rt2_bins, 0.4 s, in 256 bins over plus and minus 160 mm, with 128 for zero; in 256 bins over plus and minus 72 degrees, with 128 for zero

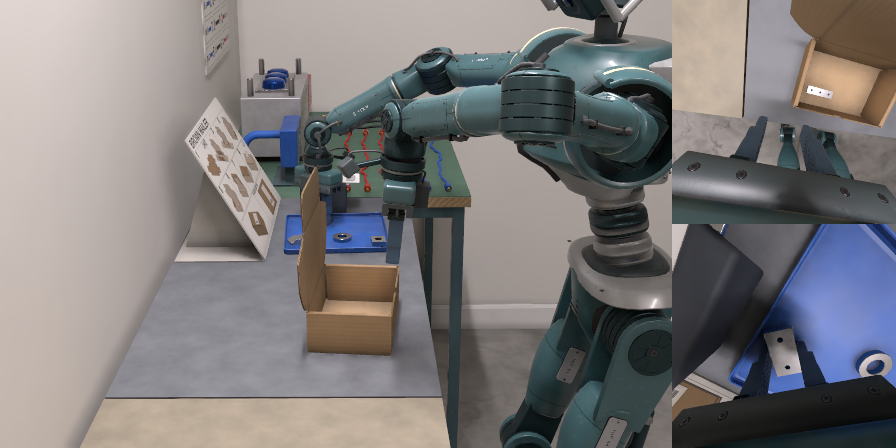R 528 -470 17, 1 0 -100, -75 66 0, 33. L 391 205 200, 9 -1 -100, -10 -100 0, 45. Base. Camera 464 1557 727, 1 -94 -34, -100 -1 -2

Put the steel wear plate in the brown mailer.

0 128 129 162 128 128 129 255 128 128 128 128 128 128 152 128 128 128
